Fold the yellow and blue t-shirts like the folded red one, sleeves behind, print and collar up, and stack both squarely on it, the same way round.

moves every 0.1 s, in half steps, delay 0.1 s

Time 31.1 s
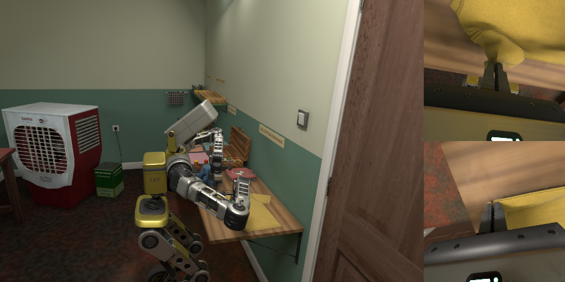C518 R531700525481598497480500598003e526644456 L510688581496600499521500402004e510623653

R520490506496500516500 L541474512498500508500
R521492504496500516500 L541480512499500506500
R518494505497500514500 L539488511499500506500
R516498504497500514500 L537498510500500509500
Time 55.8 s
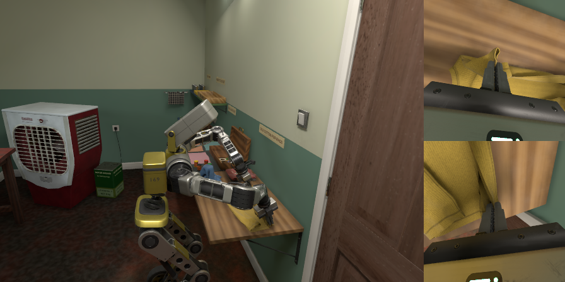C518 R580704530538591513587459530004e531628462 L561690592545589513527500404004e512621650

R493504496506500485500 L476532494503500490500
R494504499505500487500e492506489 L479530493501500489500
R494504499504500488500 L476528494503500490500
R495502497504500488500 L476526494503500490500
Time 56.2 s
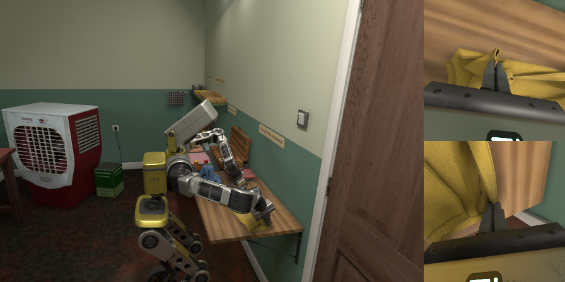C518 R579705530546587516582451528004e529629459 L557695591551585514527500404004e512623649

R495502497504500488500 L476526494503500490500
R494504499504500488500 L478526495502500492500
R494504499504500488500 L480524494504500493500
R496504498505500491500 L482520495503500495500
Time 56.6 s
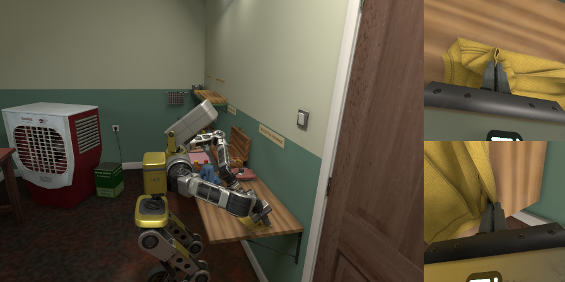C518 R578705529554582519578443527004e527631456 L552701590556581516527500404004e514627647

R496504498503500495500 L486514497502500496500
L492510498
R499506497499502497500 L496506500501500498500
hold
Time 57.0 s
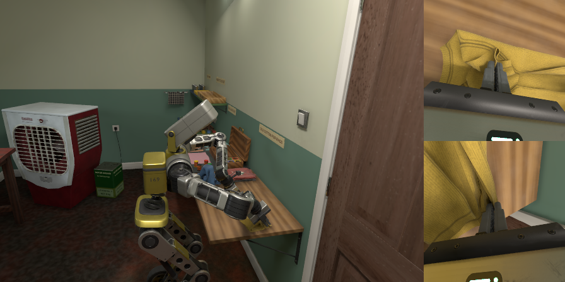C518 R577705529557580520575439526004e526633455 L549704589558579517527500404004e515630646

hold
R498504499499500502500
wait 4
R501504498498500504500 L500500500499500502500
R501502498 L500500500499500502514
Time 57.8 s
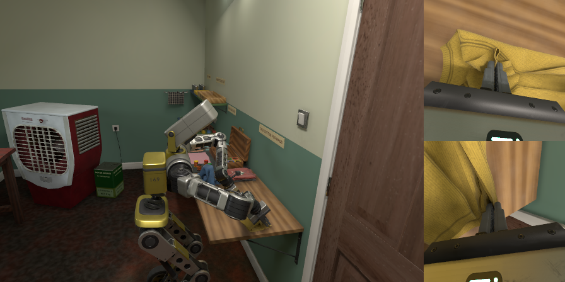C518 R577705529558579520575439525004e526633455 L549704589559579517527500404004e515630645

R501500498499500506500 L500500500498498504505
R503498499497500510500 L501498498499498506500
R504496502496500512500 L501494498498500508506
R502496501494500511500 L501492498498500508512
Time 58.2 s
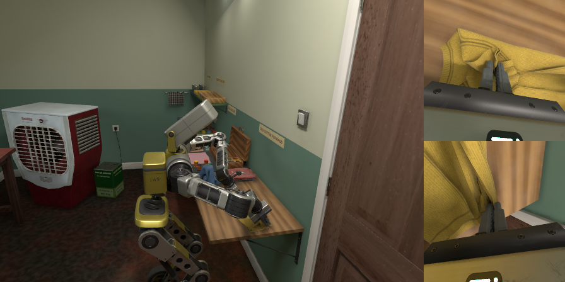C518 R577705529552583518579445526004e527631456 L549703589555582516528500404014e515629646

R502496501494500511500e511482514 L501490498495500509500
R503496499496500512500 L502490496497500510500
R502498501496500512500 L504484500497500514500
R500498500497500510500 L507480499494500520500
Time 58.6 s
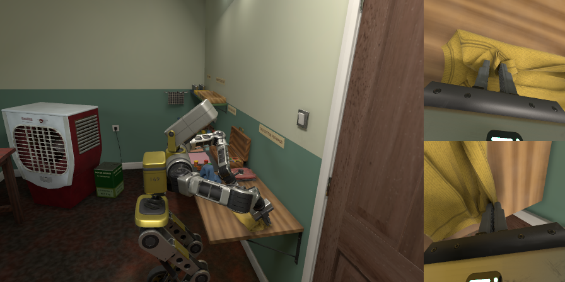C518 R578704529546587516583452528004e529628458 L549701589550586515528500404020e514628647

R500498500496500512500 L512474499493500523500
R500500500496500512500 L512472499493500526500
R500500500496500512500 L516476499492500525500
R500500500496500512514 L518486500493500523496
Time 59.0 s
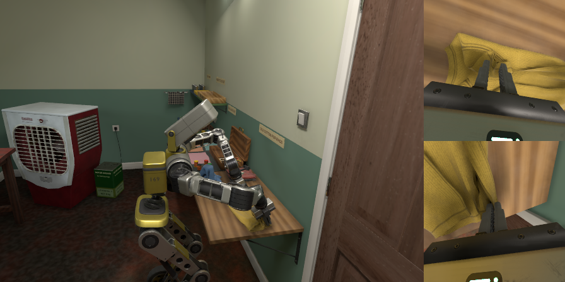C518 R578704529538591513587459529004e530627460 L552695588534594510528500404020e513624649

R500500500496500512504 L521494502494500520500
R500500500496500512506 L524500501495500518491
R500500500496500512500 L529506501495500518500
R500500500496500512510 L530508502495500518497
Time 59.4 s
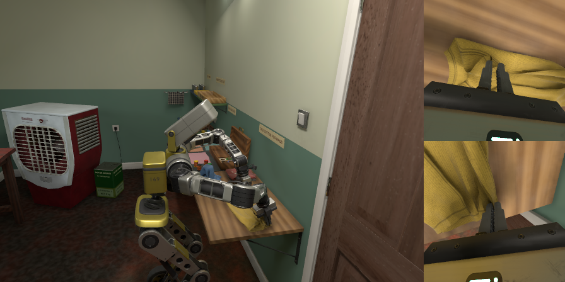C518 R578704529530595511590468530005e531626462 L557694589519598506528500404011e513624648

R500502500495500513500 L525510504495500518500
R497500501496500512500 L517510502495500518500
R496500500495500509500 L509512500496500512500
R496500500495498509500 L503518499498500508500
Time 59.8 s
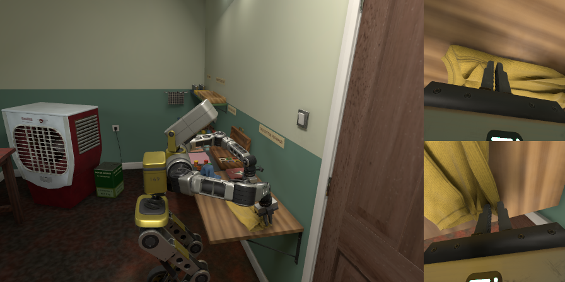C518 R577704529521597507592477531014e533625465 L562697589506600502528500404006e515628644

R496500500497500510500 L501524498497500505500
R496500498497500510500 L500524500498500504500
R495500497498500508500 L500520500500500504500
R494500499498500508500 L500514500499500506500
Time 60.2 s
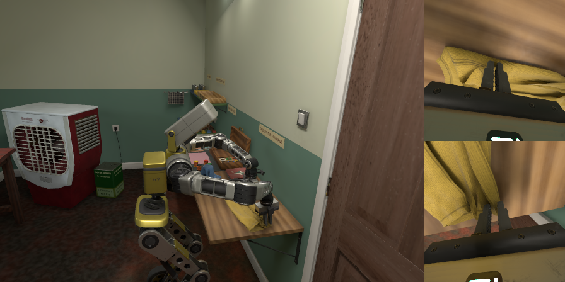C518 R576704529515599505593484532014e534625467 L562701589502600501528500404006e516631644

R494500499496500507500 L495506497
R492500498497500505500 L490502497
R490500497 L484500496
R490500497499500502500e498492499 L476500494
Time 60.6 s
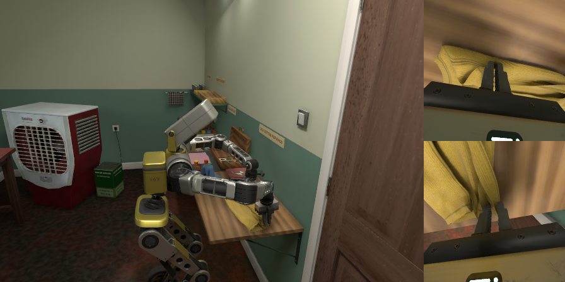C518 R574704529511599504594489532014e535625468 L560703588500600500528500404006e516632643

R490500497498500504500 L471500492e496490507
R490500497498500504500 L470500493
L480498494
hold
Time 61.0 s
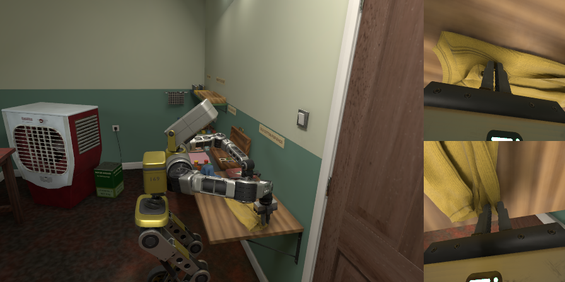C518 R573704528509600503594491532014e535624468 L554703587500600500528500404006e515630645

hold
L500500500
L496500498
R494500499501500503500 L484500496
R489498499500500504500 L472500492
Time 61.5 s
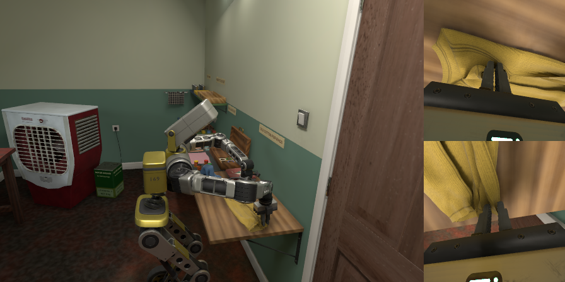C518 R573704528509600503594491532014e534624467 L553702587500600500528500404006e515630646

R488498498498500504500 L468500492
R490500497498500504500 L468500492
R488500496498500504500 L471500492
R488500496498500504500 L471502492
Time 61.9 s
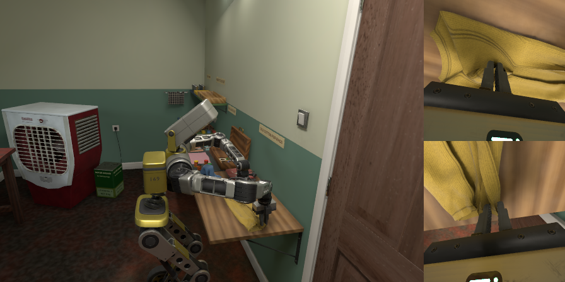C518 R570704528506600502594494532014e534624467 L547702585500600500528500404006e514630647

R488498496498500504500 L470502493
R490500497500500504500 L468500492
R490500497500500504500 L471500492
R488500496498500504500 L472500492
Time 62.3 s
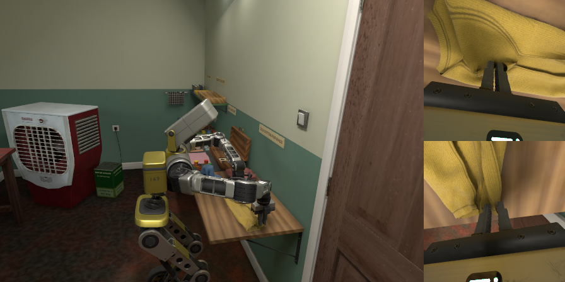C518 R568704527503600501595497532014e534624466 L540703583500600500528500404006e514630648

R488498496498500504500 L474500493
R490498497498500504503 L476500494
R490498497498496504500 L480500494499500502500
R489496499499492506500 L484498496498500504504
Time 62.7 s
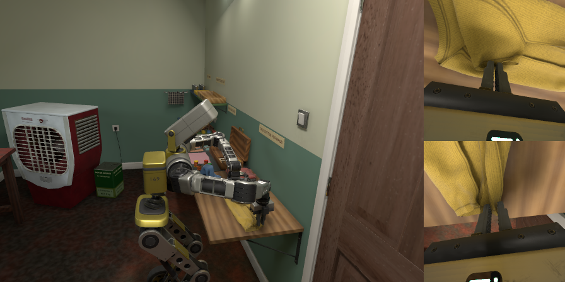C518 R566704526500600500595499532017e534624466 L535703582500600500528500404006e513630648

R489488499498488508500 L486490497499500506500
R491480500498484508503 L487480500498500508504
R491472500498482508500 L487472503498500508500
R491470500498482508503 L491470504498500508505
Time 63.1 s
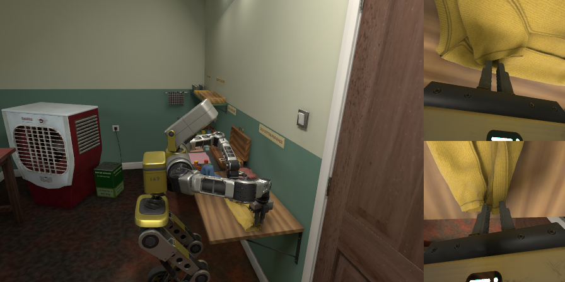C518 R563700526495600499591505542020e534622466 L531700581495600499528500404011e513628650

R495470502498480508500 L494470503499500511500
R495472504500476509503 L495472504499500511505
R497472505502476510500 L496472507499500511500
R498472508502476510504 L499470506496500512504
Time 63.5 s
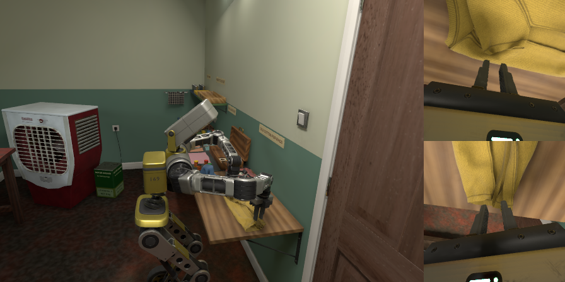C518 R562694526489599497582511556026e534620468 L530693582488599498528501404021e512626651

R497470510502474510500 L503470508498500512500
R496468512502474510503 L503470511498500512505e496486503
R498468512501474507500 L503468511498500512500
R499468515501474507504 L505468512498500512505
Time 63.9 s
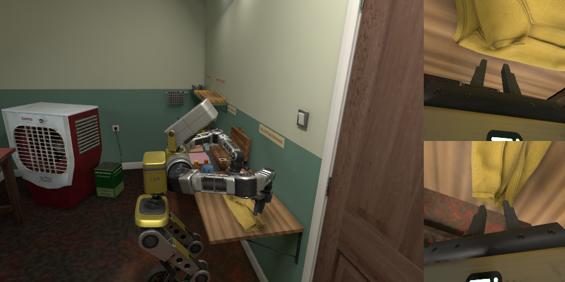C518 R561687529483598495569516571033e535619471 L530687584479598496528502404030e511624652

R501468516502474510500 L508466511496500512500
R501468516502476510500 L510468512496500512504
R501470516503478508500 L511470513499500511500
R501472516502482505503e506486523 L511474510500500509500
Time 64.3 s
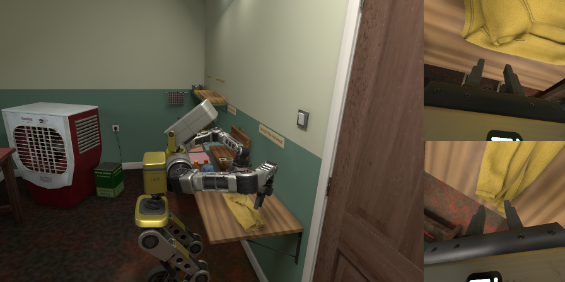C518 R561681532478597493555518581037e537617474 L532680587472596494528502404039e511623652

R503480513500486504500e503484520 L507480508499500506500
R503486508500490504500e503492513 L505486507498500504500
L504492505499500502500
hold
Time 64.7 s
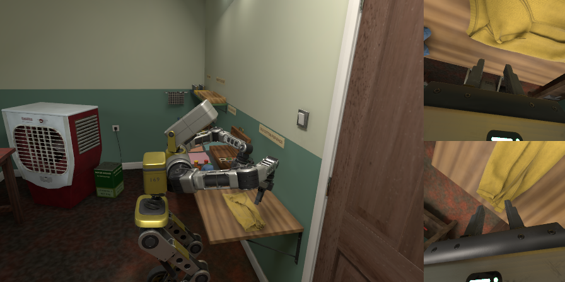C518 R562676534475596491545520587040e538615478 L534676589467594493527502404039e511622652

R500500500
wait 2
R502500496502504501500
R505500491503508504500
R506500483504512509500
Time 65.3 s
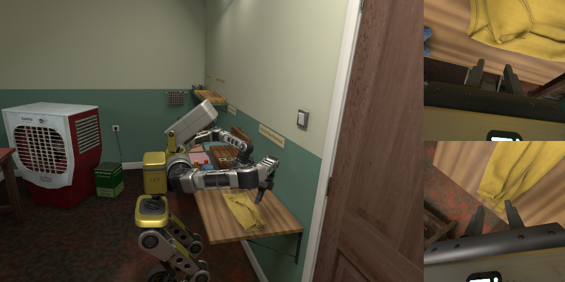C518 R562676534474596492546520587040e537615478 L534675589467594493527502404039e511622652

R509500478507516513500
R513502471508520515500
R512502468509524518500
R513504471510526519500
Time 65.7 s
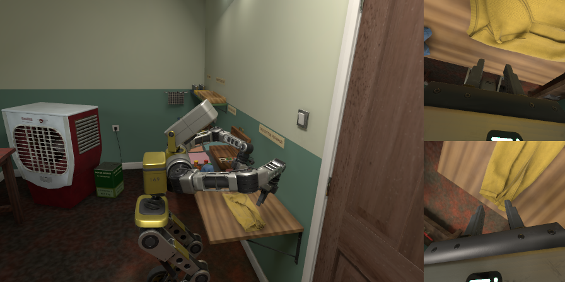C518 R564676529466594499554520582040e537618475 L534675589467594493527502404039e511622652

R513504471510524519500
R512504472509524518500
R511504474509526518497
R510506476510526519500
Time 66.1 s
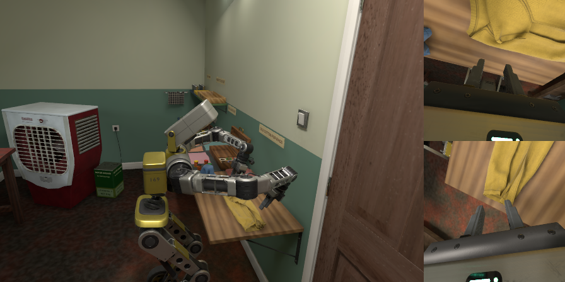C518 R567677523454588514565523572040e536622471 L534675589467594493527502404039e511622652

R512506477510524519500
R511506479509524518500
R509506482509526518500
R508508484509526518500
